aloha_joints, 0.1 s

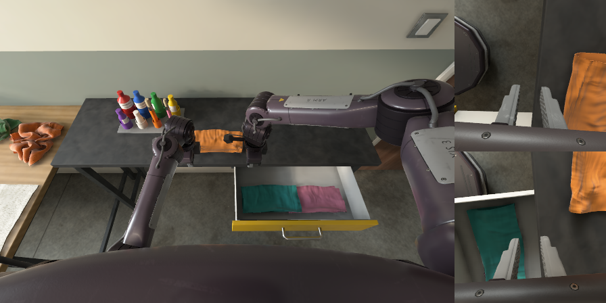R joints 82 20 -113 80 -61 -7 61, 504 -92 907, 6 0 -100, 100 -1 6, 26. L joints 9 -2 -10 90 -9 -96 -71, 504 135 908, 6 0 -100, 100 -1 6, 26. Torso joints 871. Base. Head 0 57. Camera 126 -5 1568, 54 0 -84, 0 -100 0
[0.163, -0.033, -0.174, 1.569, -0.158, -1.675, -1.246, 0.23, 1.424, 0.345, -1.973, 1.391, -1.071, -0.115, 1.065, 0.24, 0.871, 0.000, 0.000, 0.000, -0.001, 1.002]

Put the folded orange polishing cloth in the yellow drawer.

[0.162, -0.033, -0.174, 1.569, -0.159, -1.675, -1.246, 0.23, 1.424, 0.344, -1.972, 1.392, -1.071, -0.115, 1.066, 0.24, 0.871, 0.000, 0.000, 0.000, 0.001, 1.001]
